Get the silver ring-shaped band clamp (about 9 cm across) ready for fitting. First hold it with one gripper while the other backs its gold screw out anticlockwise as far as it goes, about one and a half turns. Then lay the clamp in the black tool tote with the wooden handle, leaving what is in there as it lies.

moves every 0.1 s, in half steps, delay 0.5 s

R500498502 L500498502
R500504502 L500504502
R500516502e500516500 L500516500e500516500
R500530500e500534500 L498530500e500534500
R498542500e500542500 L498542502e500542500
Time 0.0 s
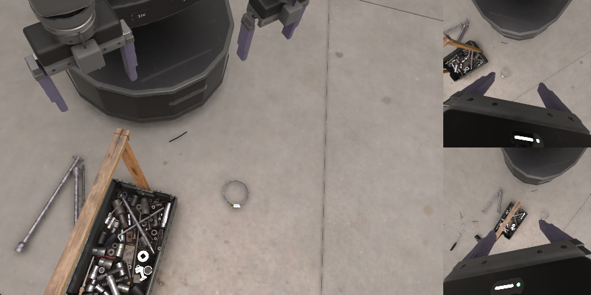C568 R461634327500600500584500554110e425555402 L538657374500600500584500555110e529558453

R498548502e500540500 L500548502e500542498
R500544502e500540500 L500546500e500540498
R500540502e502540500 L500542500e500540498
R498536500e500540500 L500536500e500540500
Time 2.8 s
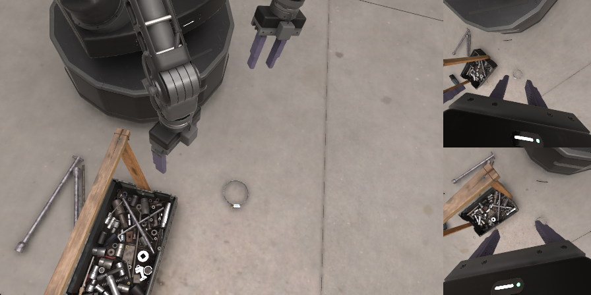C568 R492699326499600492557507582092e457589395 L543691386485595473594523527044e535582475

R579596495492472502500 L510518528476516501500
R577596498492474502500e558592492 L510518528475516499500
R577596496492474502500e552598495 L510518528475516499500
R571594497494474501500e544602495 L512518528475516499500
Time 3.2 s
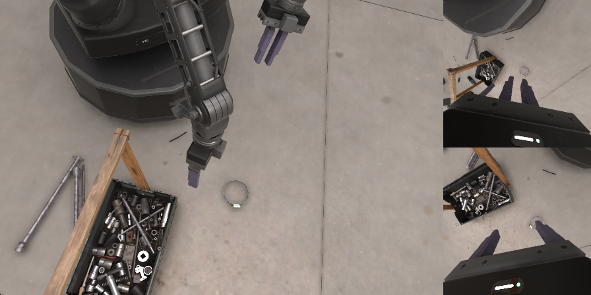C568 R511724325498599486537513592092e473601389 L546696392476587458595530507021e536583481

R561592497494478501500e532600497 L512516528475516499500
R549586498494484501500 L510516527475514499500
R534576497496488501500 L509514523477512499500
R522560497498492498500 L508510519481510498500
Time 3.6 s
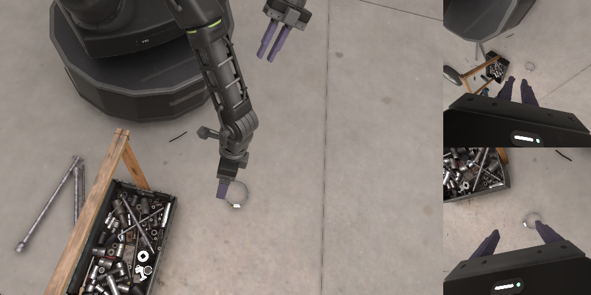C568 R528746324499598482517518597092e486620385 L549700399469578445595531490021e538584483

R510542498 L505508515485508499500
R504520499 L502504508
R502506500
hold
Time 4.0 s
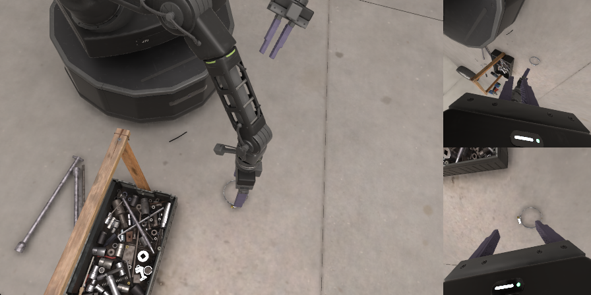C568 R540766324499598479502521598092e494643384 L551704405463567435593527474021e543585477

hold
hold
hold
hold
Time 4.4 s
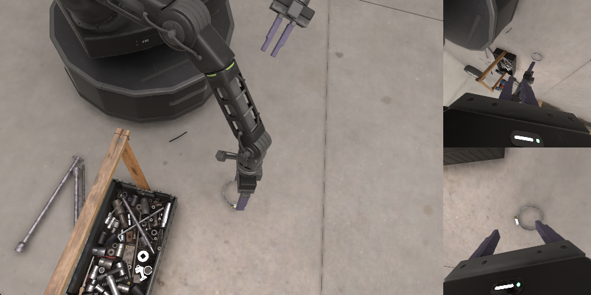C568 R542774324500598478500522598092e494654383 L553706407460561432592524468021e548588471

L498498500
R500496500
L498498500
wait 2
R500518500498498500500
R502540500
R502552500498498498500
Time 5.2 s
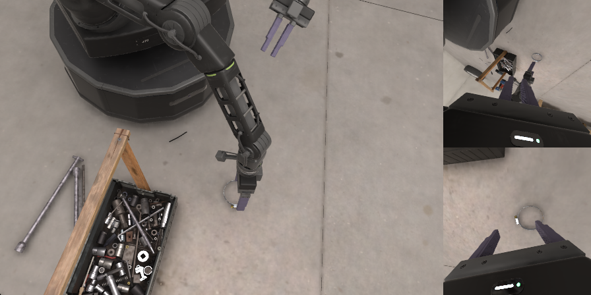C568 R542774323500598478500522598092e494654383 L552706407460561432592524468021e548588471

R502552500498498498500
R500548502
R499540504
R501528514502500500500
R500520527506498499500
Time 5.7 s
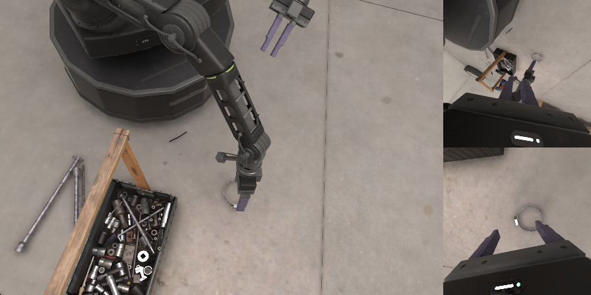C568 R542779323500597477499523597092e494658383 L552705407460561432592524468021e547587472

R500512539510498498500
R500506547512500499500
R499504551513500501500
R498504549513500501500
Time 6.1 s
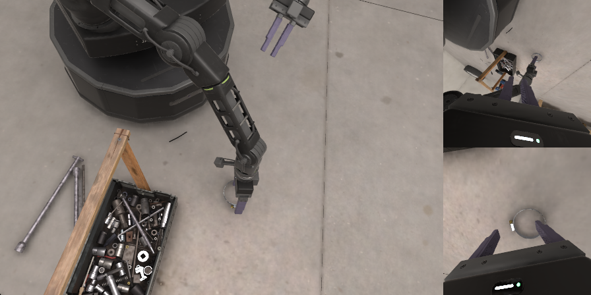C568 R542789324500597476499524597092e492669382 L552705407460561432592524468021e547587472

R498506549512500499500
R498504549512500499500
R499502541512500499500
R500502531508500500500
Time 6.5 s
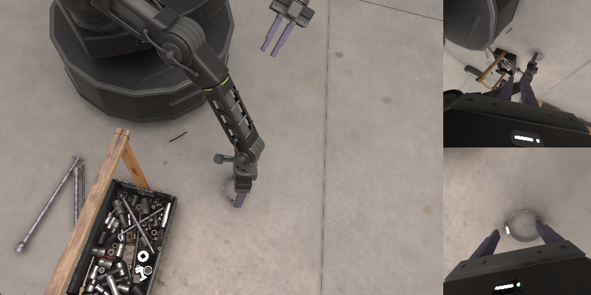C568 R542793332500599483498517599092e493669383 L552706407460561432592524468021e547587471

R499502516
R500500508502500500500
hold
hold
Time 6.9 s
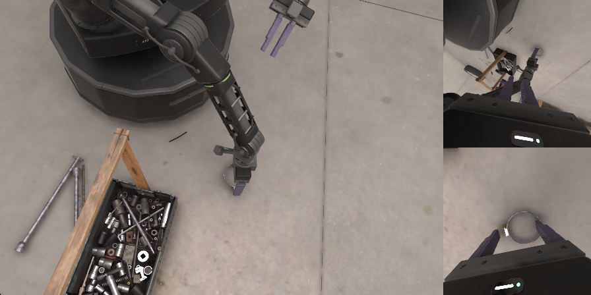C568 R542794343500600492498508600092e494666384 L552705407460561432592524468021e547587471

R500498500
hold
hold
R501498494502500500460
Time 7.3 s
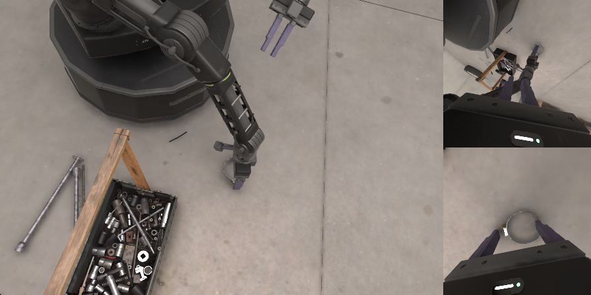C568 R542795347500600496498504600092e494666384 L552706407460561432592524468021e547587471

R499500488502502500460
R499502484502502500460
R500502480502502500500
R502502479502502500460
R500502480504502499460
R499504484504500499460
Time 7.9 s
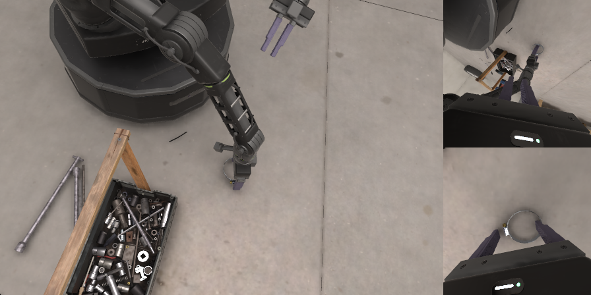C568 R542795346500600497498503600092e493666383 L552705407460561432592524468021e547587471

R499504488502500500462
R501504494
R502502498500500500460
R500500500500500500464
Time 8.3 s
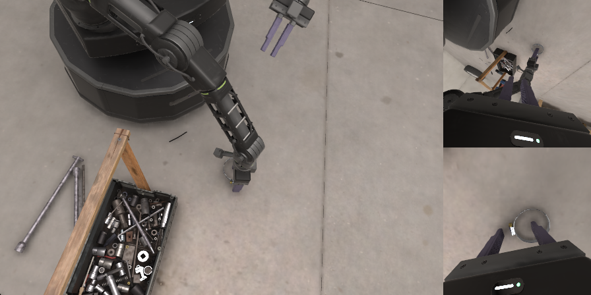C568 R542796342500600499500501600066e491671381 L552705407460561432592524468021e547587471

hold
hold
hold
hold
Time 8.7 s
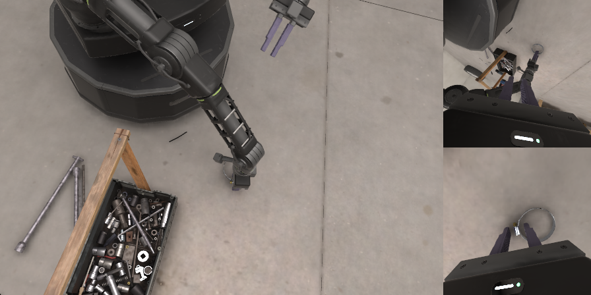C568 R542797340500600500500500600031e489676379 L552705407460561432592524468021e547587472

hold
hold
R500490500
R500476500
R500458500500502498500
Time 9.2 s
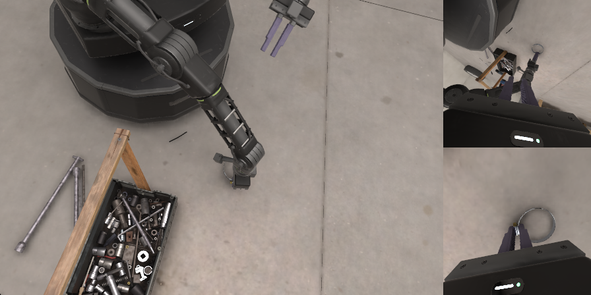C568 R542797340500600500500500600013e488676379 L552706407460561432592524468021e547587471

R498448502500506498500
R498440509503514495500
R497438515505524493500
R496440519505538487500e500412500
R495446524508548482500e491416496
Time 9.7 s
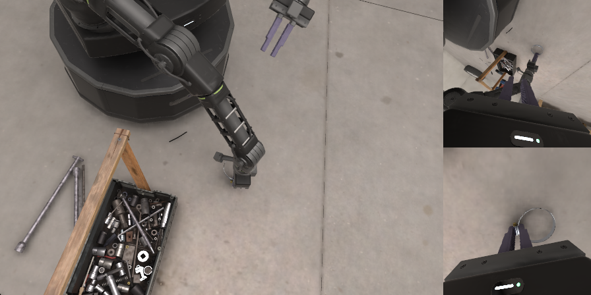C568 R542793340500600500500500600013e489673379 L552706407460561432592524468021e547588471

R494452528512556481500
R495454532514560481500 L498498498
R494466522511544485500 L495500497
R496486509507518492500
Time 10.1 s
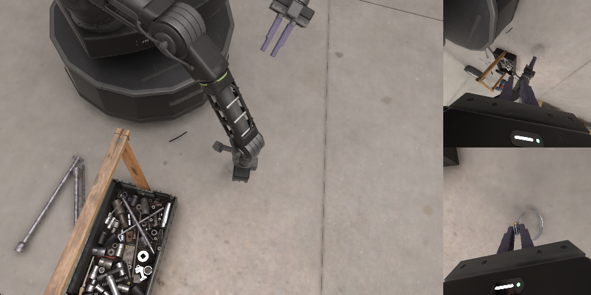C568 R542781342506600501515498599016e491655378 L552706407460561432592525468021e548588471

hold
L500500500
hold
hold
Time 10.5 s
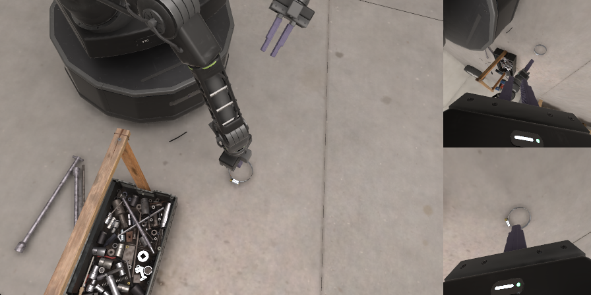C568 R541771348520598503550487586000e487636376 L552705407460561432592525468021e547588472

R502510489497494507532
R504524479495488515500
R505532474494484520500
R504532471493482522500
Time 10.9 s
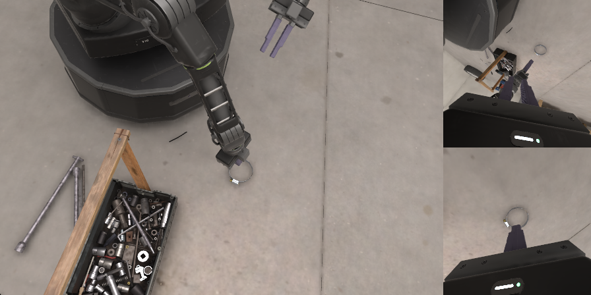C568 R540770349523597504556483581000e485634374 L552706407460561432592524468021e547588471

R505528474493484522500
R504524479494486518500
R501514487496492509500
R501504496498496502500
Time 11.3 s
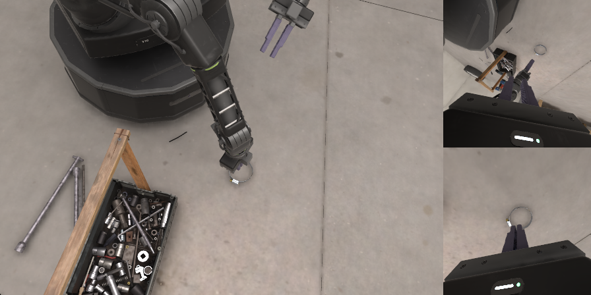C568 R541773346516599504552489585007e489639377 L552706407460561432592524468021e547588471

hold
hold
hold
R500512498
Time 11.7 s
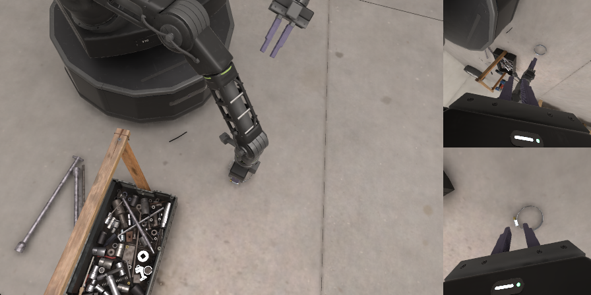C568 R541780340500600500542500591032e494654381 L552706407460561432592524468021e547588471

R500528498
R500540500
R502544500
R500544498
R500538498
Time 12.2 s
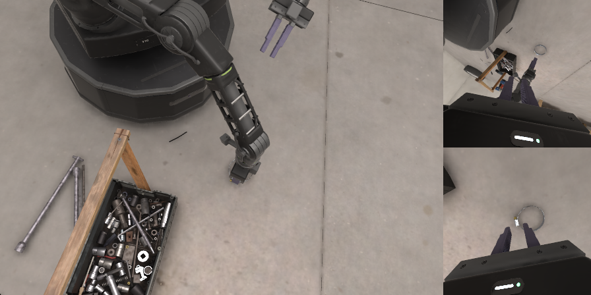C568 R542780340500600500541500591032e494656382 L552706407460561432592524468021e547588471

R500530500
R500522500
R502514500
R500510500500500500468
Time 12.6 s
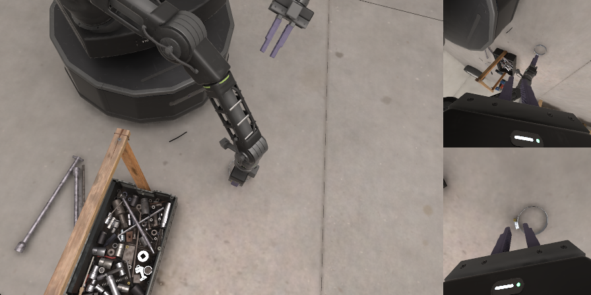C568 R542788340500600500541500591032e492665381 L552706407460561432592524468021e547588471

hold
R500500500
hold
hold
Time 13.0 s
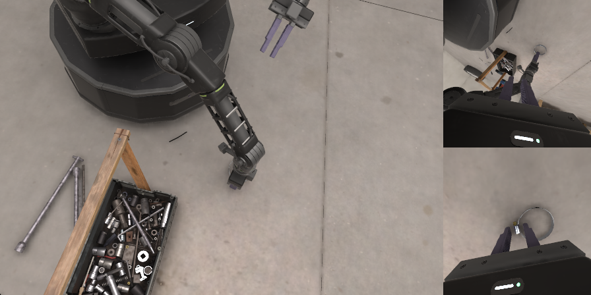C568 R542795340500600500541500591032e490674381 L552706407460561432592524468021e547588471

hold
hold
hold
hold
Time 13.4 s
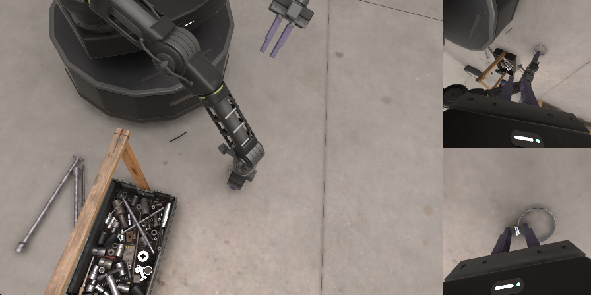C568 R542797340500600500541500591032e490676381 L552706407460561432592524468021e548588471

hold
R500490500
R500478500
R500462500500502498500
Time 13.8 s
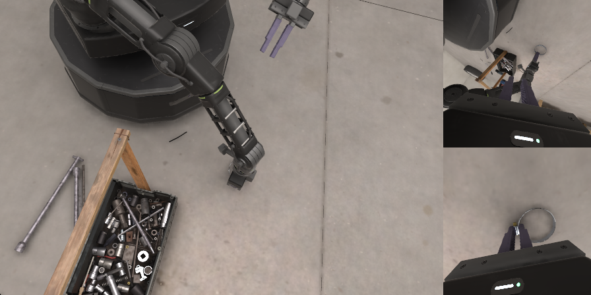C568 R542797340500600500541500591013e490676380 L552706407460561432592524468021e548588471

R498450502500504498500
R500440508503512495500
R497436513504520491500
R496438521507532486500
R496442528508542482500e489408496 L498500498
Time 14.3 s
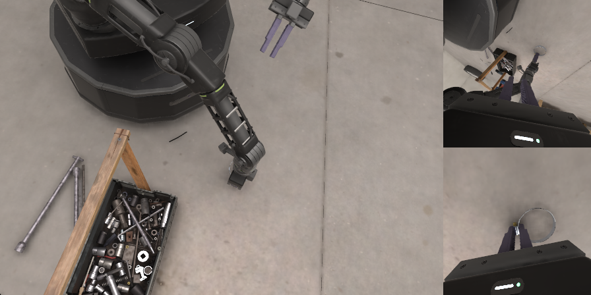C568 R542794340500600500542500591013e490673380 L552706407460561432592524468021e548588471

R493446532512550479500e479414488 L494508491
R491448535515554476500 L488516480
R491450535517554476500 L481524471500498500500
R493450534519554475500 L478530466500498502500
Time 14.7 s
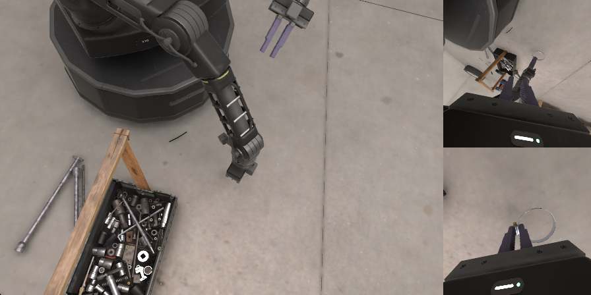C568 R541781342506600501552496585013e493655380 L552706407460561432592525468021e548588471

R493450534524554476500 L477534462
R492450537526554476500 L474536456502498500500
R492450537529552475500 L475534458
R493448534531550475500 L477532462500498500500
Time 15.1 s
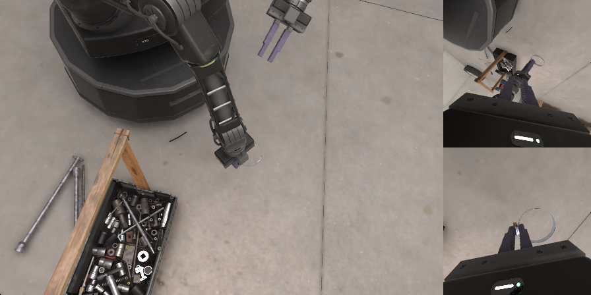C568 R540769349524597504579478558013e488635377 L550709404460561432591525468021e549589468

R493446534534548476500 L481528467
R493446534536546476500 L483524471500498500500
R495446534538544475500 L484520475
R495446534540542475500 L487518478
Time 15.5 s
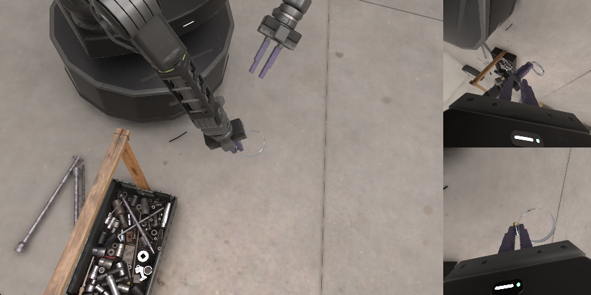C568 R538758357544590506588456515013e470624364 L545717395459562432591526469021e553593458

R495450532540538477500 L490516482
R496456529536534478500 L490514484
R497464525531528481500 L491510488
R498472519524520487500 L494508491
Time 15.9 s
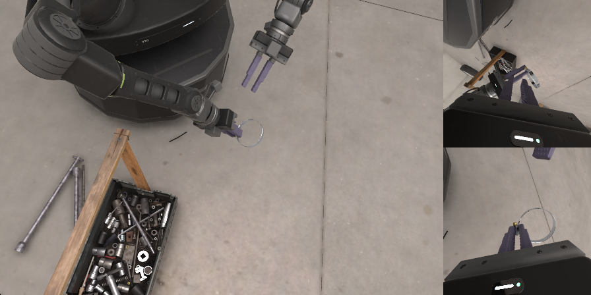C568 R536747365561579508577444470013e439632346 L541723387460561432592527470021e556598449

R501484512513510493500 L497504495
R501494506505504497500
hold
R500500502500500498500 L500500500
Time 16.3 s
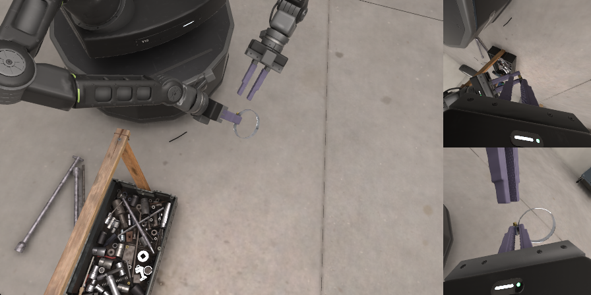C568 R535736371575566509555447436013e414651343 L538727383460561432592527470021e557602444

hold
hold
R498498500
hold
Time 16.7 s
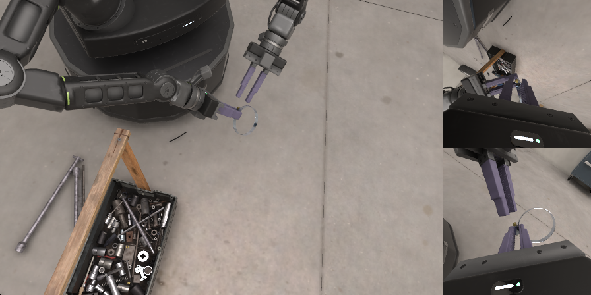C568 R535733373578562509547450427013e407659344 L538728382460561432592527470021e557603443

L498498500500500500493
L497502497
L494508491
L493510487
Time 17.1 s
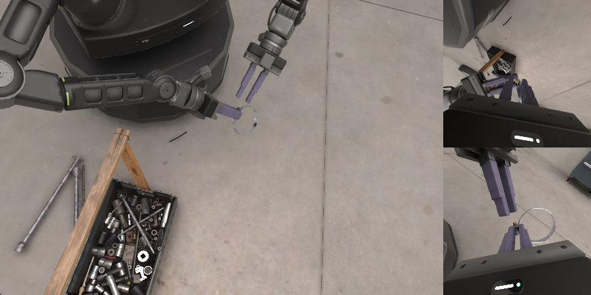C568 R535734373579561509547450427013e406660344 L538728382460561432592526470021e558603442

L493512487
L493510487
L494508489
L494506491
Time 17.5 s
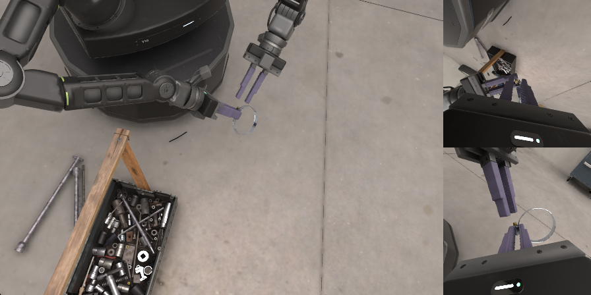C568 R534734373579561509547450427013e406660344 L537729381460561432592527470014e558603442

L496504493500500500486
hold
R500498502 L498500500
hold
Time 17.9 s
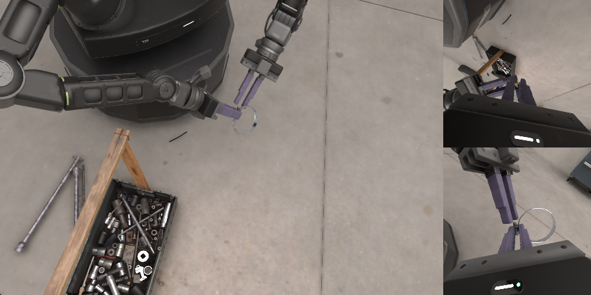C568 R534734373579561509547450427013e406660344 L536731379460562432592527470014e558606439

hold
hold
L500498500503494503500
L496496501517472529500
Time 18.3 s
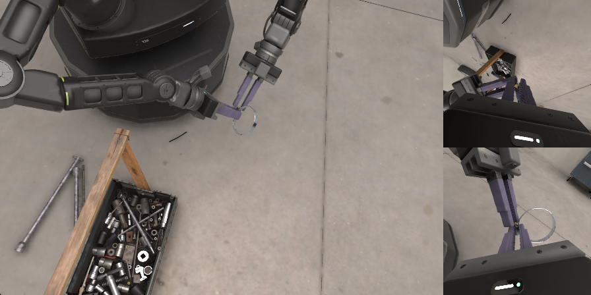C568 R534734373579561509547450427013e406660344 L535732377460562432592527470014e558607437

L494496501533448558500
L494494499540436571500e501498504
L494492499542436573500
L496492499537442566500
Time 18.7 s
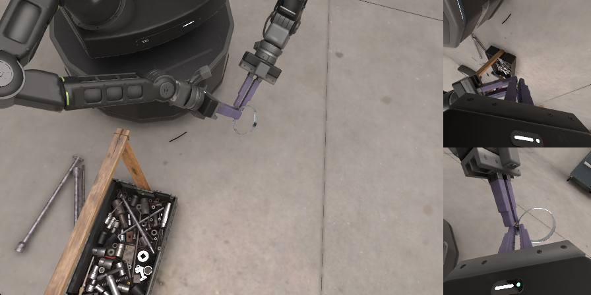C568 R535733373579561509547450427013e406660344 L535732377460562432592527471007e558607437

L498494498528454553500
L498496498515472532500
hold
L500498500
